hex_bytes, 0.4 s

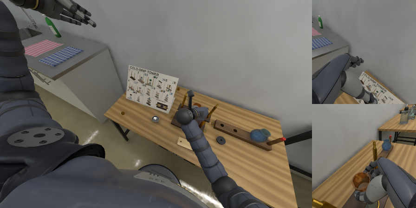R 250 521 362, 11 69 71, 99 -1 -15, 35, tips 16 12 124, 15 80 126, 6 45 63, -10 43 56, -22 42 51. L -243 119 476, 67 64 38, 49 0 -87, 96, tips 15 12 123, 21 -106 124, 4 -106 125, -13 -107 122, -28 -104 102. Base. Camera 1452, 0 80 60, 100 0 0

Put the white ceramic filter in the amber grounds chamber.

8187EA6858257D47D3AFF7F18638007F97C28008007F08948027D48858087E4876800800800800800800000800800800800800800800800800800800800800800800800800800
